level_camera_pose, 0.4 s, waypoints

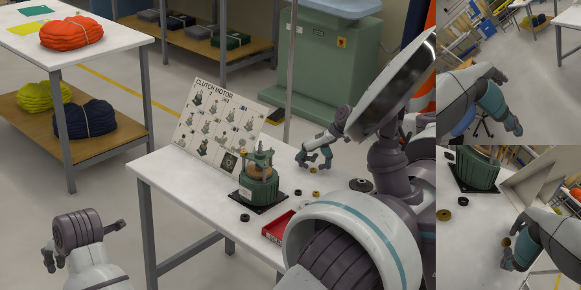R 370 1153 1839, 1 100 -1, -98 1 20, 21, tips 24 29 133, 25 88 135, 9 54 92. L -349 923 982, 0 100 0, 69 0 -73, 119, tips 21 13 152, 30 -130 154, 6 -130 154. Base. Camera 1924, 0 49 87, 100 0 0
R593788710501600499402501520021t500500500i500500500m500500500 L413731496500600500569500427119t500500500i500500500m500500500 B500500500

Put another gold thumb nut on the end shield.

R592792708501600499402501520021i499500501m500499500
